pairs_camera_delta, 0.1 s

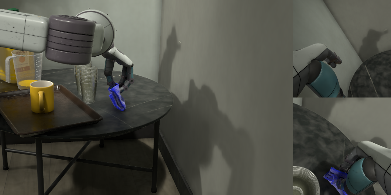R -115 -39 1647, -13 95 28, 88 -2 47, 4, tips 22 46 152, 30 70 154, 6 70 153. L -428 -480 1718, 7 90 43, -72 34 -61, 119, tips 21 14 152, 30 -130 154, 6 -130 154. Camera 1001, 4 -94 -34

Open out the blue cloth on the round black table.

R: position x=+25 y=-15 z=+21 rotation rx=-3.6 ry=-7.0 rz=+4.4 grip=-4 thumb thumb_x=+3 thumb_y=+24 thumb_z=-10 index index_x=-1 index_y=-15 index_z=-7 middle middle_x=+0 middle_y=-8 middle_z=-3 | L: position x=+0 y=+0 z=+0
